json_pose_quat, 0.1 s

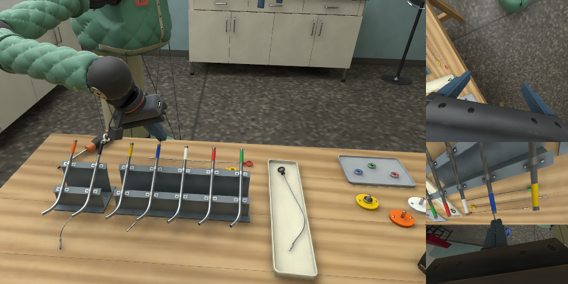R 841 -606 137, 10 51 -85, -85 -40 -34, 0. L 814 -66 384, 0 0 -100, 0 100 0, 110. Camera 1365 -1078 568, -51 67 -54, 79 62 2
{"right": {"position": [0.841, -0.606, 0.137], "rotation": [0.257, -0.832, 0.485, 0.087], "gripper": 0.000}, "left": {"position": [0.814, -0.066, 0.384], "rotation": [0.001, 0.000, -1.000, -0.001], "gripper": 0.110}}

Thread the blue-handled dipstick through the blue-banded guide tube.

{"right": {"position": [0.845, -0.612, 0.134], "rotation": [0.264, -0.828, 0.485, 0.099]}, "left": {"rotation": [0.000, 0.000, -1.000, -0.001]}}
